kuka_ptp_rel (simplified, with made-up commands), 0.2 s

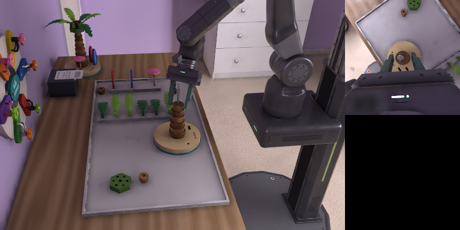R joints -2 26 106 42 39 91, 465 63 163, 25 43 -87, 87 -50 0, 49. Torso joints 436. Base. Camera 625 1091 838, -11 -81 -57, -99 12 2

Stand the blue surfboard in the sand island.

PTP_REL {A1 0.76, A2 -1.61, A3 0.02, A4 -1.21, A5 1.56, A6 0.94}
